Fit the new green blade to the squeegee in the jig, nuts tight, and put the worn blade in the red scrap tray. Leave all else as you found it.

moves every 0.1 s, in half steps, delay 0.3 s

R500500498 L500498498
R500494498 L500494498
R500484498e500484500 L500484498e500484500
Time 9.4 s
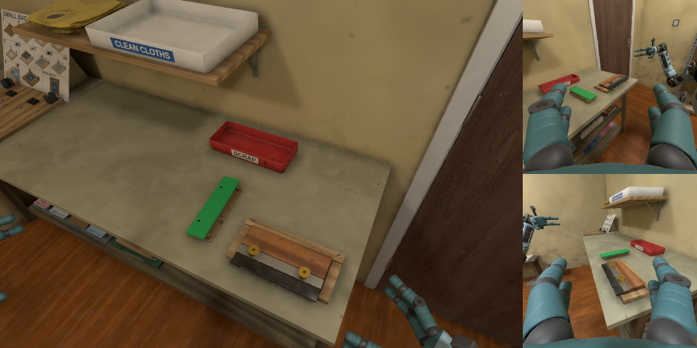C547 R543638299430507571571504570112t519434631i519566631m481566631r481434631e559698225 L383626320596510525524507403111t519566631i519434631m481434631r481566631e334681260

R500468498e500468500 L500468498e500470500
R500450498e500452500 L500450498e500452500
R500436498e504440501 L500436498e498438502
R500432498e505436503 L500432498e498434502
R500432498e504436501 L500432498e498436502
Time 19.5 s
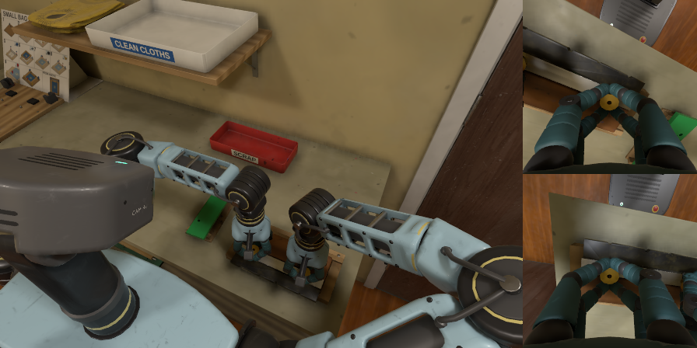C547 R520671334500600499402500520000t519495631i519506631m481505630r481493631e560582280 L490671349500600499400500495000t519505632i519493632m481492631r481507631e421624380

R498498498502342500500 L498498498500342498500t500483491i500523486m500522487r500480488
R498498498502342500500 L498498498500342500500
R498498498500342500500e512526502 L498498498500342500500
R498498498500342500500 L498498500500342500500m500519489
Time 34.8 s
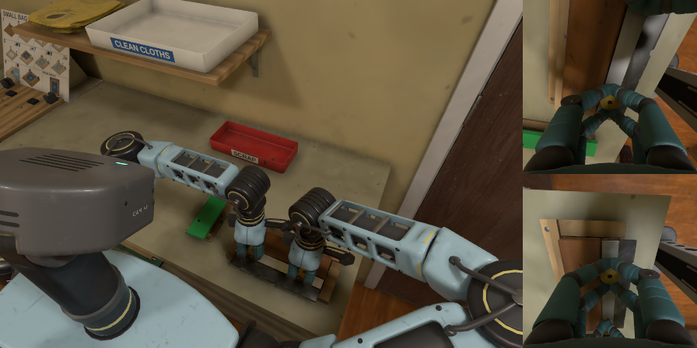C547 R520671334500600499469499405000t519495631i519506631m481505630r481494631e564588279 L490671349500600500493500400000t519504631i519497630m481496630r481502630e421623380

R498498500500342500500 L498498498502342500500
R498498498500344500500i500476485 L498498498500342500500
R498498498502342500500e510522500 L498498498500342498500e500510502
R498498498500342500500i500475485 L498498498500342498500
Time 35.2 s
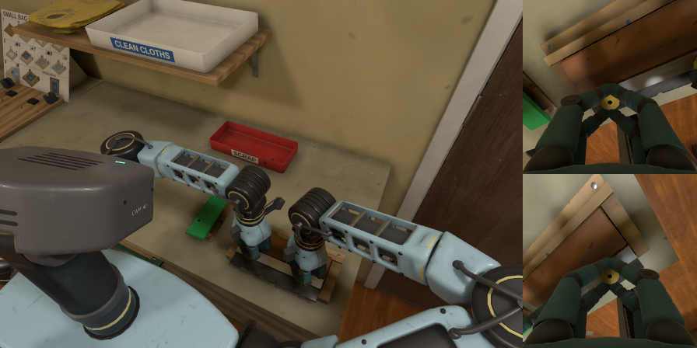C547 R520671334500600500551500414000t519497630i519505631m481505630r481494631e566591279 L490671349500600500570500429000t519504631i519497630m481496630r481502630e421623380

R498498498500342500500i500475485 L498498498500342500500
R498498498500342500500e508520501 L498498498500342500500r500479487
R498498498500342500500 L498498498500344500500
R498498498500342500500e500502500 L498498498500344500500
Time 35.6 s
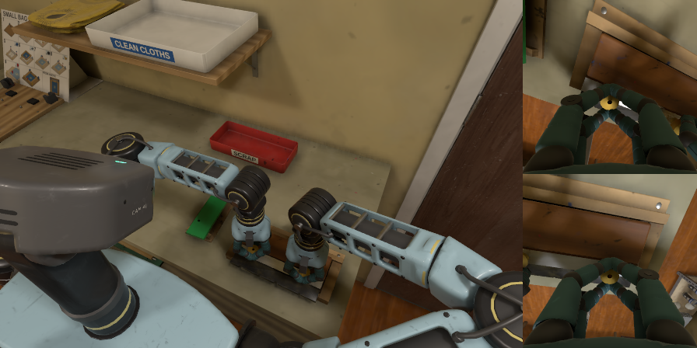C547 R520671334500600500598500482000t519498629i519505632m481505630r481494631e568594279 L490671349500600500600500506000t519504631i519497630m481496630r481502630e421624380

R498498498500342500500 L498498498500342500500
R498498498500342500500 L496498501500342500500
R498498498500342500500i500474484 L498498500500342500500
R498498500500344500500 L498498498500342498500
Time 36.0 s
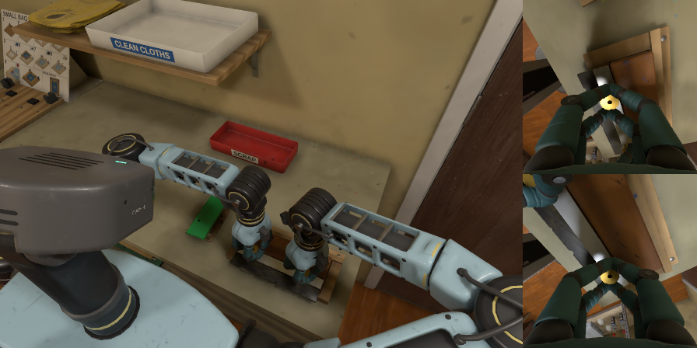C547 R520671334500600500578500562000t519498629i519505632m481505630r481494631e568596279 L490671349500600500562500579000t519504631i519497630m481496630r481502630e421625380

R498498500500344500500e506516501 L498498498500342498500
R498498500500350500500 L498498498500350498500
R498498498500388500500 L498498498500390500500
R498498498 L498498498500436500500
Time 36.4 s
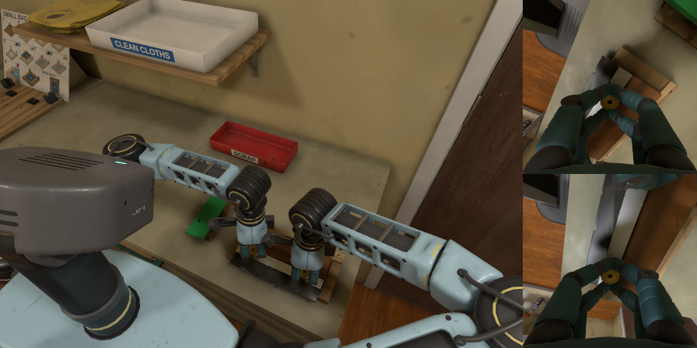C547 R520671334500600500505500600000t519498629i519506632m481505630r481494631e568596279 L490671349500600500481500598000t519504631i519496631m481495631r481502630e422625380

L498498498500472500500
Rt500507497i500480489m500484492r500518491
hold
hold
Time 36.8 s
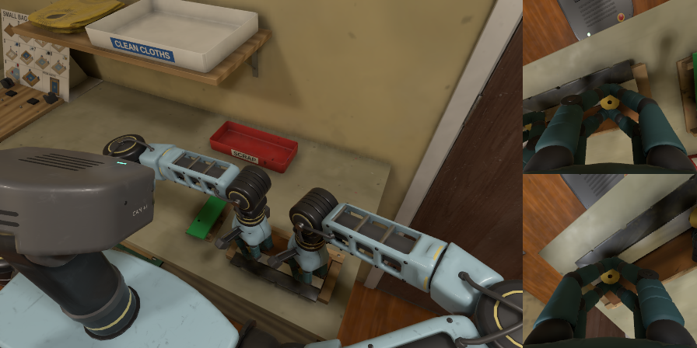C547 R520671334500600500450500587000t519499629i519507633m481505630r481494631e569598279 L490671349499600500431500573000t519504631i519497631m481495631r481502630e422626380

R498498498500510500500r500518491 L498498498500510500500r500480488
R498500498500526500500t499502498i500487492m500490494r500512493 L498498498500526500500t500491495i500515491m500515491r500487492
R498500498500566500500t499494501i500499497m500501499r500500498 L498498498500566500500t500502498i500500497m500501497r500501498
R498498498500608500500t499488502i500508499m500508500r500492500e488476504 L498498498500608500500t500510500i500490500m500491500r500511501
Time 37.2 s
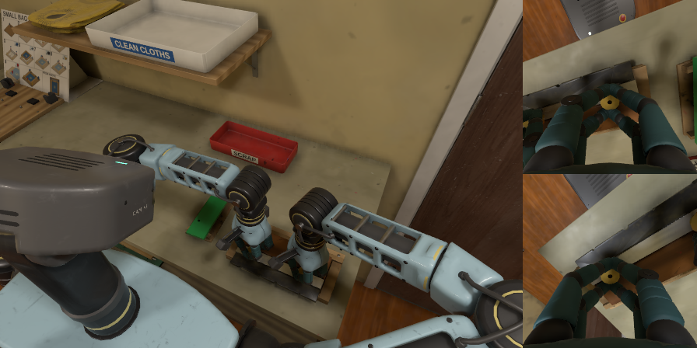C547 R520670334500600500449500586000t519499629i519506632m481505631r481494631e569598279 L490671349499600500429500571000t519504631i519497631m481495631r481502630e422626380

R498498498500640500500t500488502i500511500m500508500r500491500 L496498499500640500500t499512502i500488502m500488502r500513502
R498498500500656500500t500490502i500512501m500508501r500491501 L496498499500656500500t499511502i500488502m500487502r500512502
R498498500500662500500t500496500m500504500r500494500 L496500501500662500500t500504501i500493501m500493501r500506501
R498498500500662500500t500499500i500502500r500498500 L498500500500664500500i500498500m500498500r500502500
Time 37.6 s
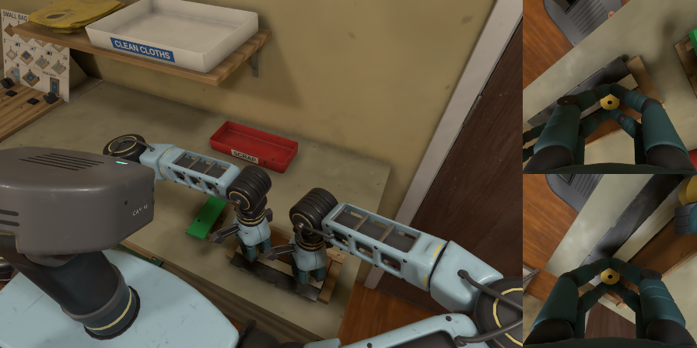C547 R520671334500600500483500599001t518490631i519508630m481510631r481492630e569597279 L491671349499600500460500592001t519509630i519492630m481493629r481508630e422625380

R498498498500664500500t500501500i500499500e490480502 L498500500500664500500t500499500i500501500m500501500r500499500
R498498498500664500500t500501500r500501500 L498500498500664500500
R498498498500664500500e490484504 L498498498500664500500
R498500498500664500500e492488503 L498498498502664500500
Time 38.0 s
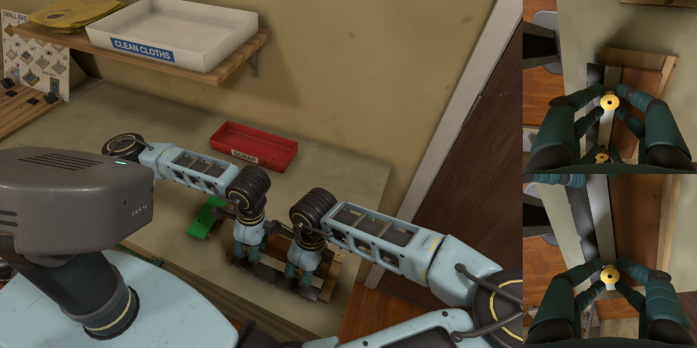C547 R520671334500600500564500577016t519484631i519516631m481515631r481485631e567592279 L490671349500600500544500590015t519515631i519484631m481484631r481516631e421625380

R498500498500664498500 L498498498502664500500
R498498498500664498500e488482504 L498500498502664500500
R498498498500664500500 L498500498500664500500
R496498501500664500500 L498498500500664500500
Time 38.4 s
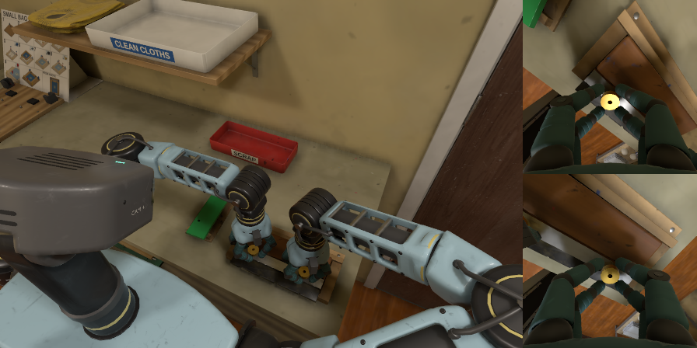C547 R520671334500600500600500499014t519485631i519515631m481515631r481485631e565589279 L490671349500600500597500523013t518515631i519485631m481485631r481515631e421624380

R498498500500664500500 L498498500500664500500
R498498500500664500500e479470507 L498498500500664500500
R498498498500664500500e483476505 L498500500500664500500
R498498498500664500500e493494505 L498498498500664500500
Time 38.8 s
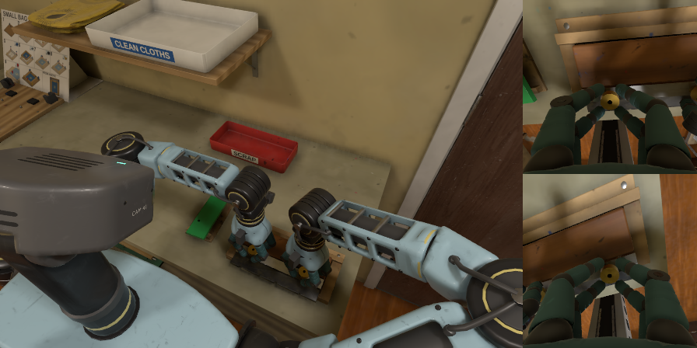C547 R520671334500600500562500422014t519485631i519515631m481515631r481486631e563586279 L490671349500600500579500439013t518515631i519485631m481485631r481515631e421624380

R498500498500664500500e497498505 L498500498500664500500
R498500498500664500500e497498505 L498498498500664500500
R498500498498664500500e499500504 L498498500500664500500
R498498498498664500500e499500504 L498498500500664500500
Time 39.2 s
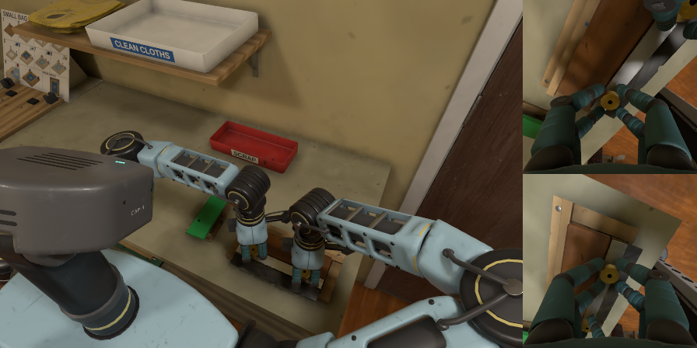C547 R520670334500600500479500402014t519485631i519515631m481515631r481486631e561582279 L490671349500600500503500400013t518515631i519485631m481485631r481515631e421623380

R498498500498664500500e502504502 L498500500500664500500
R498498500500664500500 L498500498500664500500
R498498500500664500500e486482502 L498500498500664500500
R498498498500656498500 L498498498500656500500
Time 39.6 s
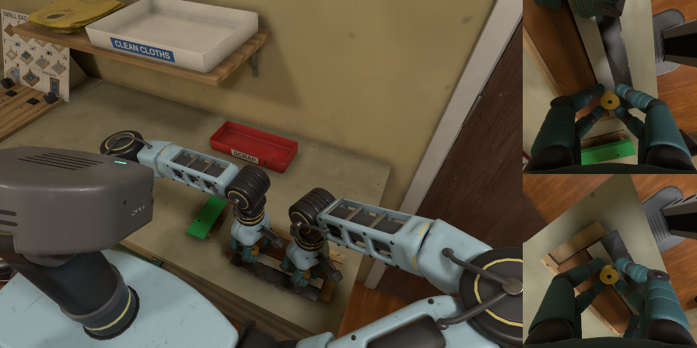C547 R520671334500600500411500454014t519485631i519515631m481515631r481486631e561582279 L490671349500600500424500434013t518515631i519485631m481485631r481515631e421623380

R498498498500616500500 L498498498500614500500
L498500498500568500500
hold
R498500498500510500500
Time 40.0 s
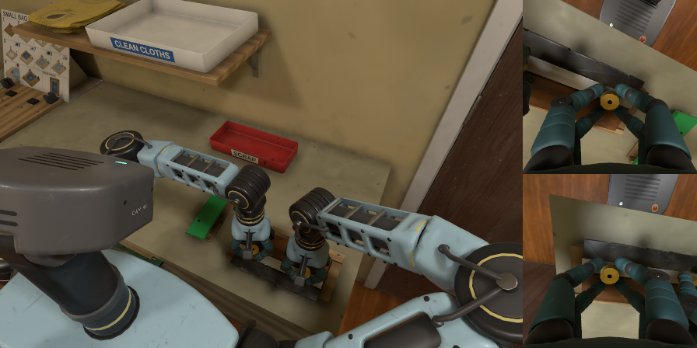C547 R520670334500600500408500538014t519485631i519515631m481515631r481486631e559580279 L490671349500600499401500515013t518515631i519485631m481485631r481515631e421623380

hold
hold
hold
R498498498500498500500t500505500i500495500m500496500r500504500 L498498500502498500500t500495500i500506500m500505500r500495500
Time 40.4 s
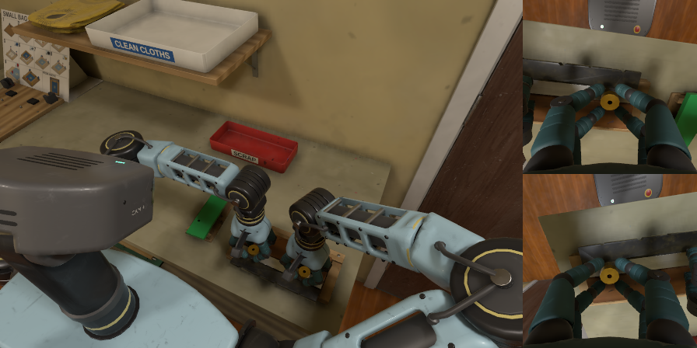C547 R520670334499600500417500556014t519485631i519515631m481515631r481486631e557577279 L490671349500600499406500534013t518515631i519485631m481485631r481515631e421623380

R498498498500494500500 L498498500502494500500
R498498500500490500500t500505500i500495500m500496500r500504500 L498498500500490500500t500495500i500506500m500505500r500495500
R498498500500482500500t500505500i500495500m500496500r500505500 L498498498500482500500t500495500i500506500m500505500r500494500
R498500500500462500500t500505500i500495500m500496500r500505500e510514502 L498500498500462500500t500495500i500506500m500505500r500495500
R498500498500436500500t500505500i500495500m500496500r500505500 L498500498500436500500t500495500m500505500r500495500
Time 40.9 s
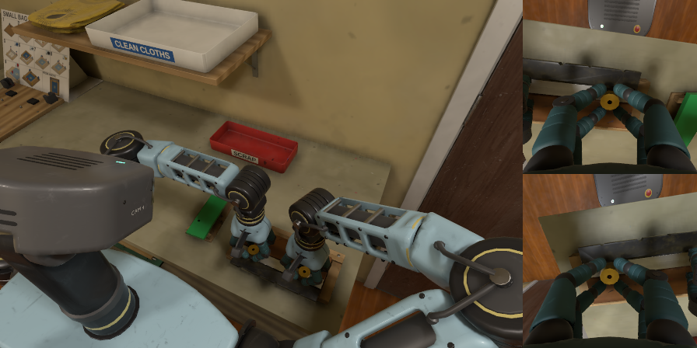C547 R519670334499600500417500555007t519489631i519512631m481513631r481488631e557577279 L490671349500600500406500534006t518511631i519489631m481488631r481511631e421623380

R498500498500402500500m500496500r500505500 L498500498500402500500t500496499i500506498m500504499r500495498
R498498498500374500500m500496501e522532501 L498498500500374498500t500491496i500513494m500512495r500488494
R498498498500356500500t500508496i500489495m500492496r500510495 L498498500500356498500t500486493i500520489m500519490r500481490
R498498498502348500500t500513493i500480490m500484491r500519490 L498498500500348498500t500483491i500525485m500524486r500477486
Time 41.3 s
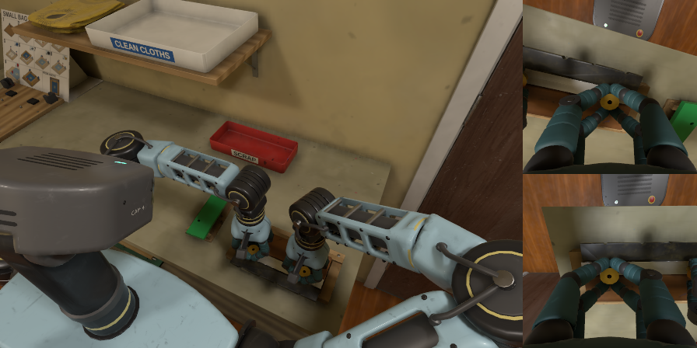C547 R520670334499600500408499540000t519494632i519507631m481508631r481492631e558579279 L490671349500600500401500517000t518507632i519493632m481492631r481507632e421623380

R498498498502344500500t500517490i500474484m500478486r500525484e520532501 L498498498500344500500t500483491i500525485m500524486r500476486
R498498498502344500500i500475485m500479487r500524485 L496498499500342500500
R498498498500342498500 L496498499500342500500
R498498498500342500500r500523486e514526502 L498498498500342498500
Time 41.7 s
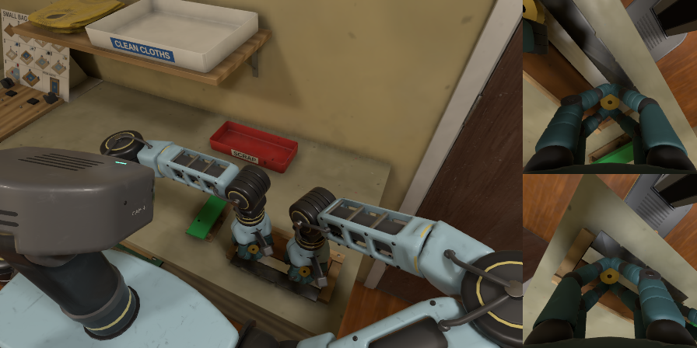C547 R520671334500600499405499470000t519496631i519507632m481505630r481493631e562584279 L490671349500600500414500448000t519506631i519495631m481494631r481505631e421623380

R498498498500342500500 L498498498500342498500
R498498498500342500500 L498498498500342498500
R498498498502342500500e512524500 L498498498500342500500
R498498498502342500500 L498498498500342500500e500508500
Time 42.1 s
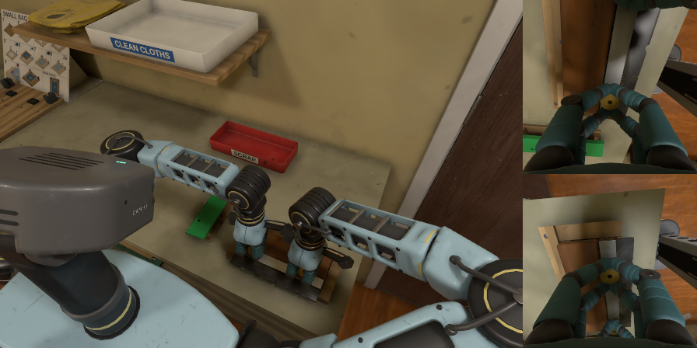C547 R520671334500600499459500409000t519496631i519506632m481504630r481494631e564588279 L490671349500600500482500402000t519506631i519495631m481494631r481504631e421623380

R498498498502342500500 L498498498500342500500
R498498498500344500500 L498498498500342500500
R498498498500344500500e508520501 L498498498500342500500
R498498498500342500500 L498498498500342500500
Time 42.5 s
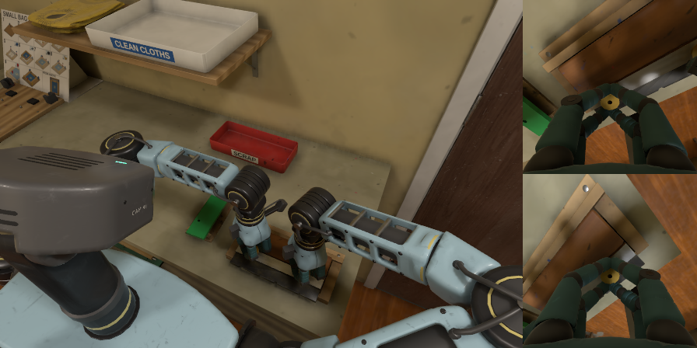C547 R520670334500600500542500409000t519496631i519506632m481504630r481494631e566591279 L490671349500600500562500422000t519506631i519495631m481494631r481504631e421623380

R498498498500342500500 L498498498500342500500
R498498498500342500500e508520501 L498498498500342500500
R498498498500342500500e502506500 L496498499500344500500
R498498498500342500500 L498498500500344500500
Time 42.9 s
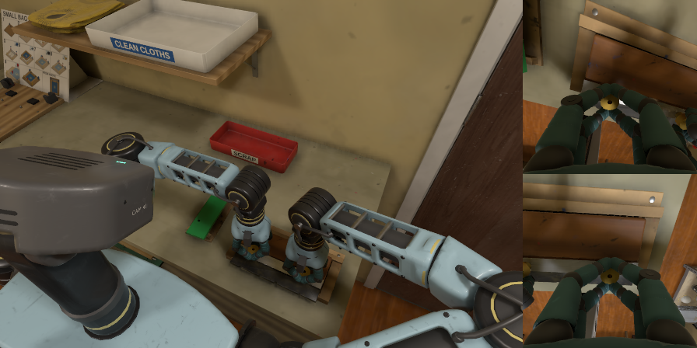C547 R520670334500600500596500471000t519496631i519506632m481504630r481494631e568594279 L490671349500600500600500495000t519506631i519495631m481494631r481504631e421624380

R498498498500342500500 L498498500500342500500
R498498498500342500500 L498498500500342500500
R498498500500342500500 L498498498500342500500
R498498500500342500500e498496502 L498498498500342500500
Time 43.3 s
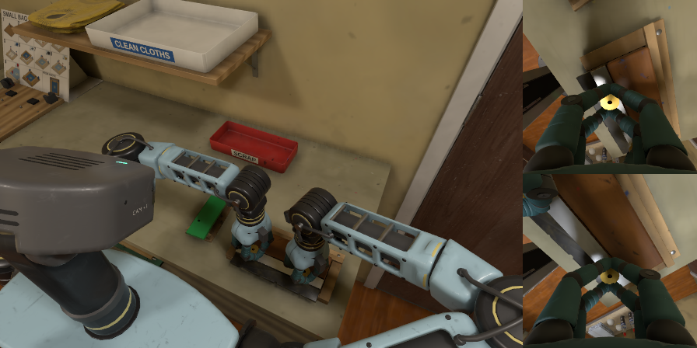C547 R520670334500600500585500553000t519496630i519506632m481504630r481494631e568596279 L490671349500600500570500572000t519506631i519495631m481494631r481504631e421624380

R498498498500342500500 L498498498500342500500
R498498498500350500500 L498498498500350500500
R498498498500390500500 L498498500500390498500
R498498498500436500500 L498498498500434498500
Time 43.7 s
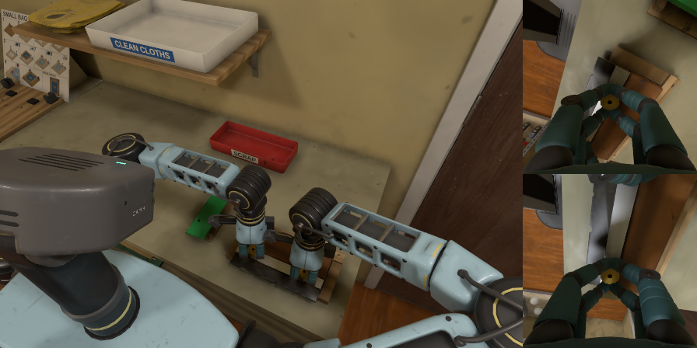C547 R520670334500600500516500599000t519496630i519506632m481504630r481494631e569596279 L490671349499600500492500600000t519506631i519495631m481494631r481504631e421625380

hold
Rt500511495i500482490m500486493r500517491 L498498498500490500500
hold
hold
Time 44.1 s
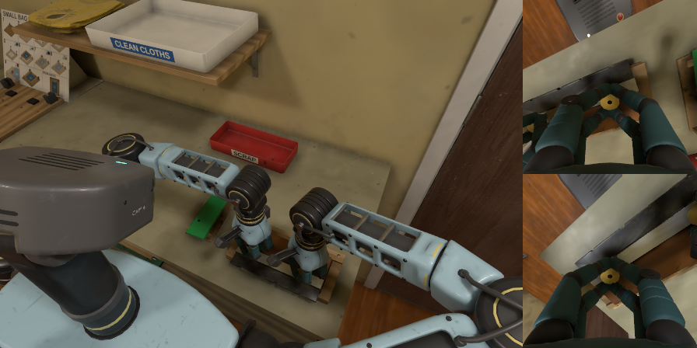C547 R520670334499600500452500588000t519496630i519506632m481504630r481494631e569596278 L490670349500600500432500574000t519506631i519495631m481494631r481504631e421625380

R498498498500510500500 L498498500500510500500t500487493i500518489m500518490r500483490
R498498498500526500500t499506496i500487493m500492495r500511494 L498498500500526500500t500495498i500506497m500506497r500494497
R498498498500566500500t500497499i500499497m500502499r500500498 L498498498500568500500t500506500i500493500m500494500r500507500
R498498498500608500500t500490500i500507499m500508501r500492500e494490503 L498498498500608500500t500509500i500491500m500492500r500510500
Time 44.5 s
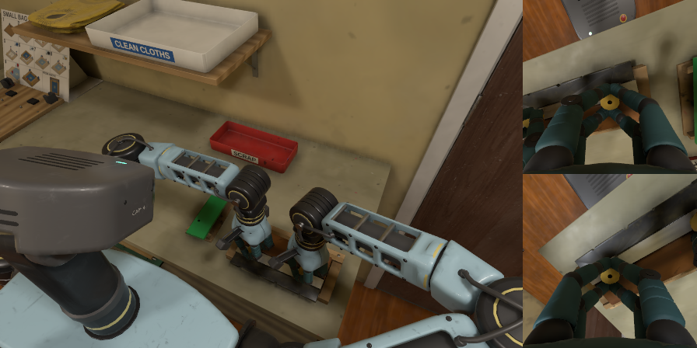C547 R520670334499600500449500586000t519496631i519507632m481505630r481494631e569596278 L490670349500600500429500571000t519506631i519495631m481494631r481504631e421625380

R498498498500640500500i500508500m500508501 L498500498500640500500
R498500498500656500500r500493501 L496500499502656500500
R498498500500660500500i500505501e492484503 L496500501502662500500
R498498500500662500500i500502500 L496498501502664500500
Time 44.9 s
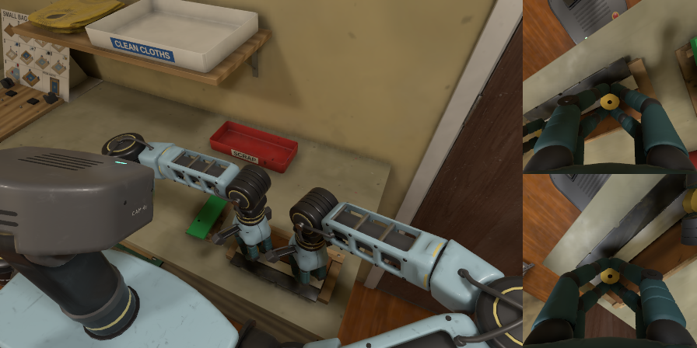C547 R520670334499600500474500597000t519492630i519508630m481508630r481492630e568595278 L490670349500600499452500588003t519510631i519490631m481490631r481509631e421624380

R498498500500664500500 L498498500500664500500
R498500498500664500500e488482504 L498498498500664500500
R498500498500664500500 L498500498500664500500
R496498499500664500500 L498500498500664500500
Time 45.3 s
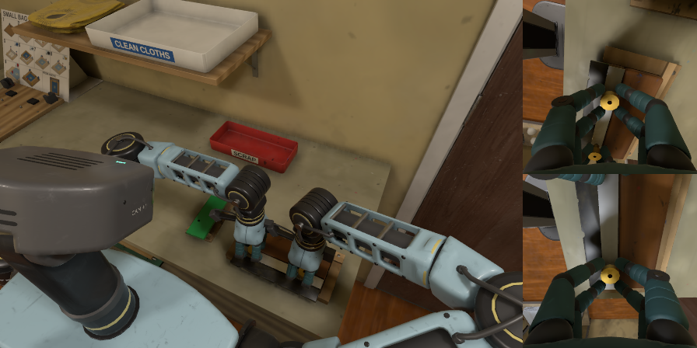C547 R520670334500600500555500583013t519486631i519515631m481514631r481486631e567593278 L490670349500600500534500594012t519515631i519486632m481486631r481515631e421624380

R496498499500664500500e486476504 L498498498502664500500
R498498498500664500500 L498498498502664500500
R498498498500664500500 L498498498500664500500
R498498498500664500500 L498500500500664500500
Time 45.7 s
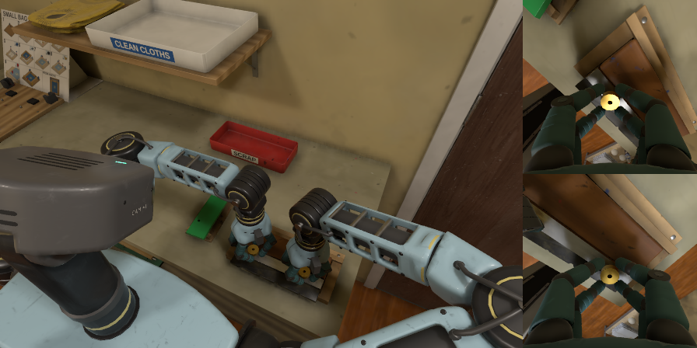C547 R520670334500600500599500510013t519486631i519515631m481514631r481486631e565589279 L490671349500600500594500533012t519515631i519486632m481486631r481515631e421624380

R498498500500664500500e479470505 L498500500500664500500
R498498500498664500500e481476507 L498498500500664500500
R498498500498664500500e491490506 L498498498500664500500
R498498498498664500500e495494505 L498498498500664500500
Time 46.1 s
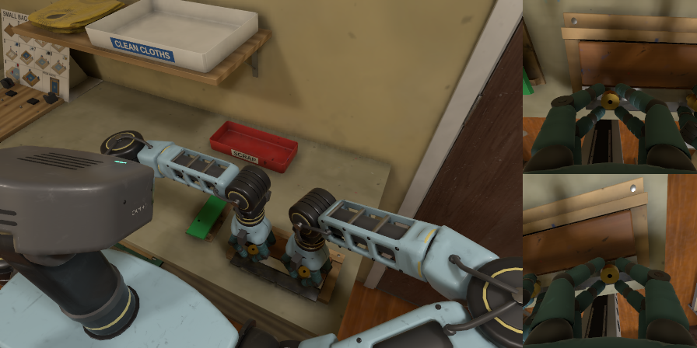C547 R520670334500600501571500429013t519486631i519515631m481514631r481486631e563585279 L490670349500600500585500448012t519515631i519486632m481486631r481515631e421623380

R498500498500664498500e501502504 L498500498500664500500
R498500498500664498500e499500504 L498500498500664500500
R498500498500664498500e501504504 L498500498500664500500
R498498498500664500500 L498498500500664500500
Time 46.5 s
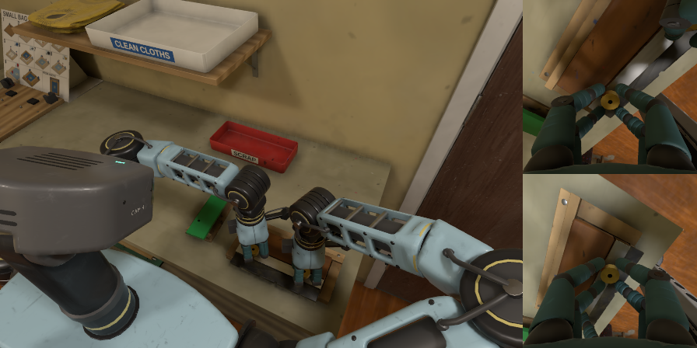C547 R520670334500600500490500401013t519486631i519515631m481514631r481486631e561582279 L490670349500600500514500401012t519515631i519486632m481486631r481515631e421623380

R498498500500664500500e500500502 L498498500500664500500
R498498500500664500500e496496503 L498498500500664500500
R498500500500664500500 L498500498500664500500
R498500498500656500500 L498500498500656500500
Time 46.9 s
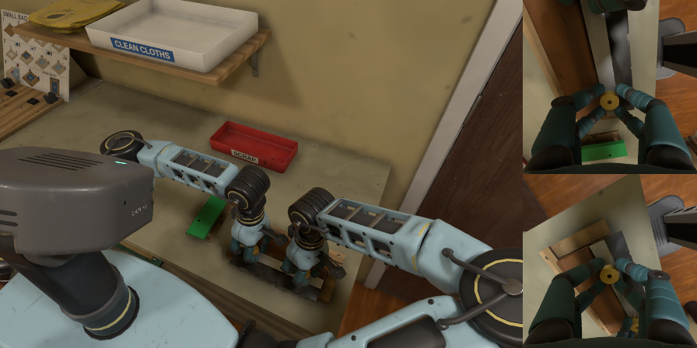C547 R520670334500600500417500445013t519486631i519515631m481514631r481486631e560582279 L490670349500600500432500427012t519515631i519486632m481486631r481515631e421623380

R498498498500616500500 L498500498500614500500
R498498498500568500500 L498498498500568500500
hold
hold
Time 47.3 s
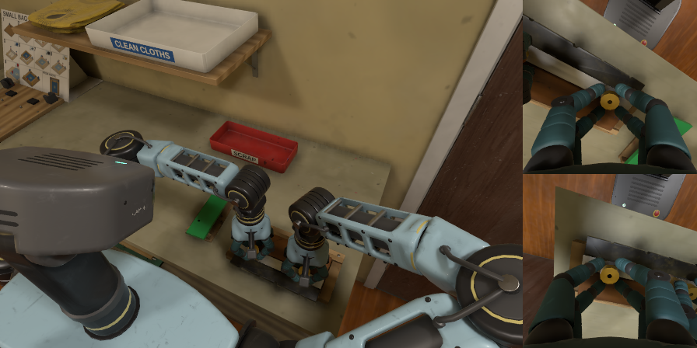C547 R520670334500600500404500529013t519486631i519515631m481514631r481486631e559580279 L490670349500600499400500505012t519515631i519486632m481486631r481515631e421623380

hold
hold
R498498498500498500500t500505500i500496500m500495500r500505500 L498500498500498500500t500495500i500506500m500505500r500495500
R498498498500496500500 L498500498500494500500
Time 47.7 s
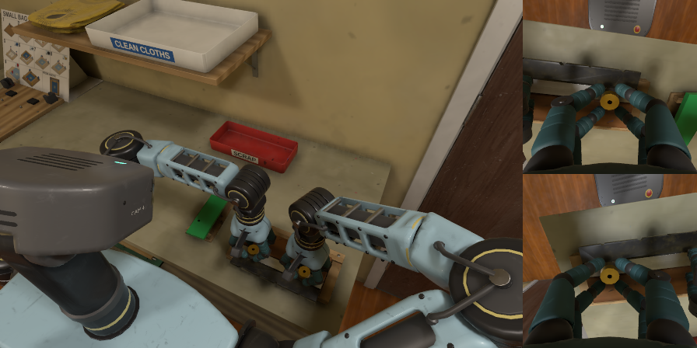C547 R520670334500600500417500556013t519486631i519515631m481514631r481486631e557577279 L490670349500600499406500534012t519515631i519486632m481486631r481515631e421623380

R498498498500490500500t500505500i500496500m500495500r500505500 L498500500500490500500t500495500i500506499m500505500r500495500
R498500500500482500500t500505500i500496500m500495500r500505500 L498500500500482500500t500495500i500506499m500505500r500495500
R498500500500462500500t500505500i500496500m500495500r500505500e512514502 L498498500500462500500t500495500i500505500m500505500r500495500
R498500498500436500500i500496500m500495500r500505500 L496498499500436500500t500495500i500502500m500505500r500495500
